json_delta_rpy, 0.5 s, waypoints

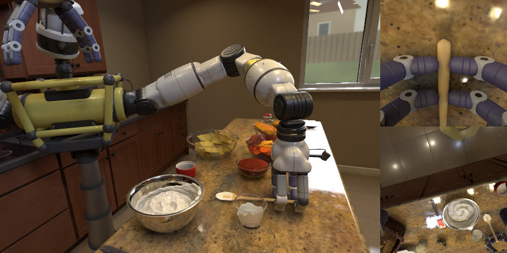R 449 129 523, 0 0 -100, -67 74 0, 202, tips 29 -117 235, 29 116 235, -29 116 235, -29 -116 235. L 626 824 -3, 0 0 -100, 92 -38 0, 13, tips 29 19 210, 29 -19 210, -29 -19 210, -29 19 210. Camera 1236 432 471, -96 13 -26, 15 99 -6

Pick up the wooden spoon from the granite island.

{"right": {"position": {"x": -0.1, "y": 0.1, "z": 0.0}}, "left": {"position": {"x": 7.0, "y": -3.6, "z": 51.9}, "rotation": {"roll": 2.7, "pitch": -1.2, "yaw": -1.5}, "grip": 0.04, "thumb": {"thumb_x": 0.0, "thumb_y": -1.6, "thumb_z": -0.9}, "index": {"index_x": 0.0, "index_y": 4.4, "index_z": -2.0}, "middle": {"middle_x": 0.0, "middle_y": 4.2, "middle_z": -1.8}, "ring": {"ring_x": 0.0, "ring_y": -4.7, "ring_z": -2.2}}}
